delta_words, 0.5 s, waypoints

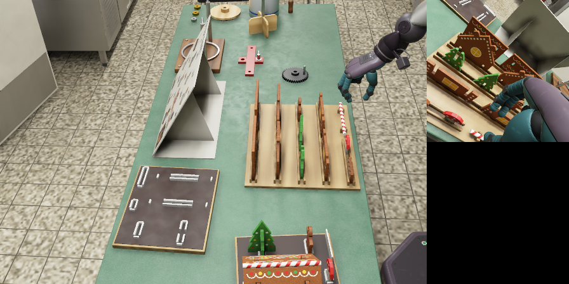R 354 868 1198, 4 100 5, -99 3 11, 30, tips 15 24 125, 24 69 125, 6 69 126, -10 40 66, -22 39 60. Base. Camera 1058, -4 64 76, 100 6 0

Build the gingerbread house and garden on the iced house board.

R left 24 down 75 near 109 tipleft 8 close 10t500508498i500495499m500496499r500501499l500500499
